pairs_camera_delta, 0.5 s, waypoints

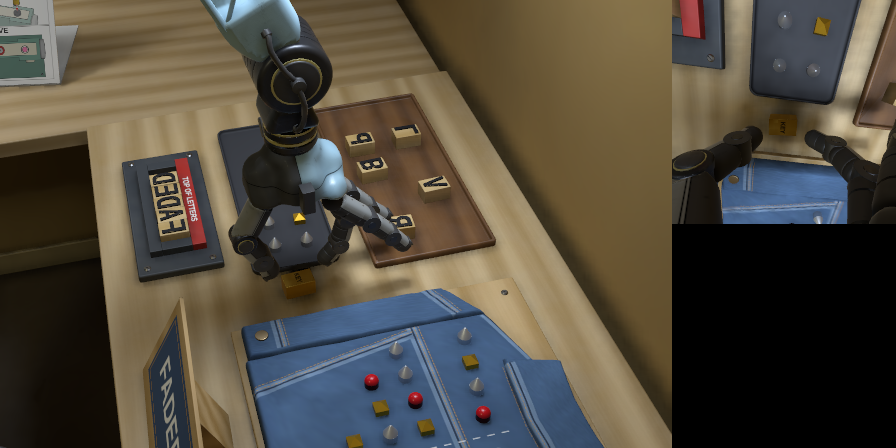R -46 40 1242, 2 75 66, 95 -22 23, 48, tips 0 -37 176, 30 122 160, 0 35 178, -30 124 157. Camera 873, -2 -76 -65

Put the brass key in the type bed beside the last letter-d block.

position x=-1 y=+10 z=+9 rotation rx=+0.0 ry=-0.3 rz=-0.4 grip=+1 thumb thumb_x=+0 thumb_y=+0 thumb_z=+0 index index_x=+0 index_y=+3 index_z=-3 middle middle_x=+0 middle_y=+0 middle_z=+0 ring ring_x=+0 ring_y=-1 ring_z=+1
